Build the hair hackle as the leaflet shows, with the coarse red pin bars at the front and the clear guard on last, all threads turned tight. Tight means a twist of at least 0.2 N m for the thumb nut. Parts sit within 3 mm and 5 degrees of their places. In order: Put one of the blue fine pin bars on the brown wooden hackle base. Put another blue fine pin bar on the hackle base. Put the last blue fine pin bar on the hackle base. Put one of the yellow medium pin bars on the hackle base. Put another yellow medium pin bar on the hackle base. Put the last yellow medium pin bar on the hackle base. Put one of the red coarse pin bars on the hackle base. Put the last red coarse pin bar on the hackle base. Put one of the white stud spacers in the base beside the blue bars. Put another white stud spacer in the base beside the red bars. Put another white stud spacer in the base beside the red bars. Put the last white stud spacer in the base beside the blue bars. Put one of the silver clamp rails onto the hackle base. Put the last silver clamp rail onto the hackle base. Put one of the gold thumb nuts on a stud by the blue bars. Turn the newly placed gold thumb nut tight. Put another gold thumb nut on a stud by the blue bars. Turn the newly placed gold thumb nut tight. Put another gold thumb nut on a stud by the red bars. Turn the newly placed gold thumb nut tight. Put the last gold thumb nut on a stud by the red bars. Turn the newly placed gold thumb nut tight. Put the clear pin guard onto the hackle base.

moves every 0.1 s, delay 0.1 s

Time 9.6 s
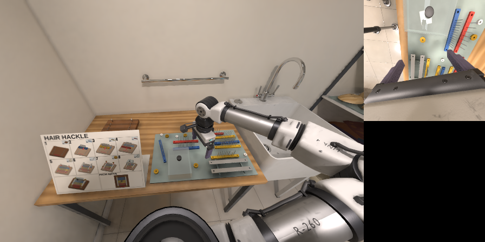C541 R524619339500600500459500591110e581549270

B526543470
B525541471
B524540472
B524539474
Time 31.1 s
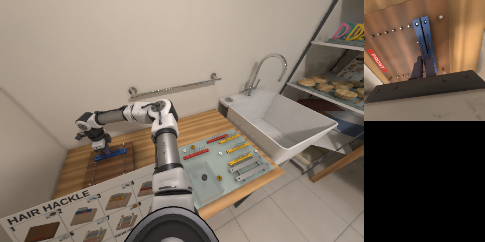C541 R399646350500600500466500594008e485566336

R500490500
R501480500e502486498
R502472500500501500500
R511474501500504499500
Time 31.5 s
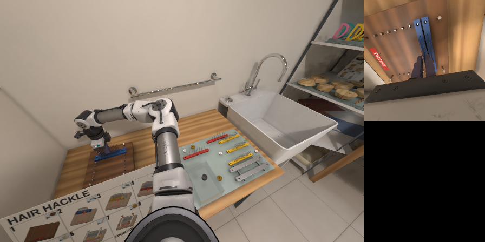C541 R399642350500600500466500594008e486563335

R526483501500510498500
R544491502501516497518e536483499
R558495501501521496500e546481497
R566497498500524496500e553479493
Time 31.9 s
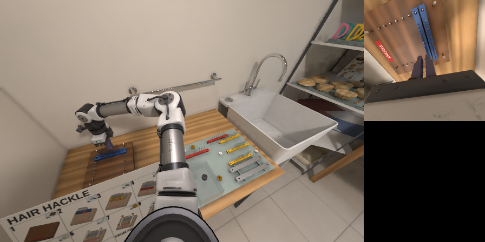C541 R408635350502600501477500597008e494557335

R569499495499525496500
R570499492499525495500e558497490
R569499489499526495500e558499487
R569500486499526495500e561504483
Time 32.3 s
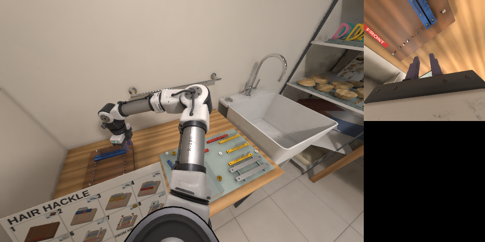C541 R435634349507600499511500599026e516551332

R568500484498526496500e558505479
R567501480498526496500e555501474
R566501478498526496500e551492468
R565503474497525496500e553502465
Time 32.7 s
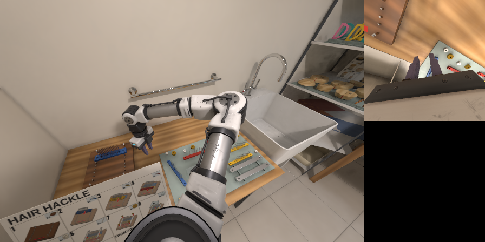C541 R462634342511599494546500589026e540552323

R563505472496525496500e554511462
R555508473497522497500
R545510477497518497500
R530512483498513498500
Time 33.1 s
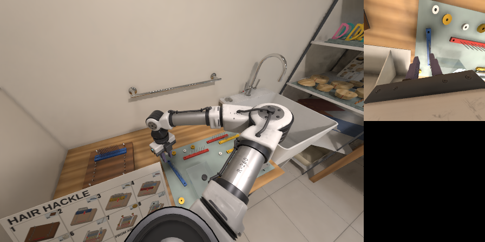C541 R487636332512598487573500569026e561553308

R516513491
R505511497
R500506500
hold
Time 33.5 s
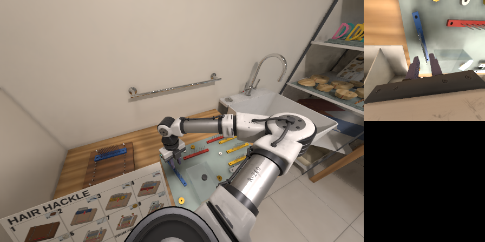C541 R495640327512598484580500560026e567555302

hold
hold
R501507500
R501514500
R500520500e499509505
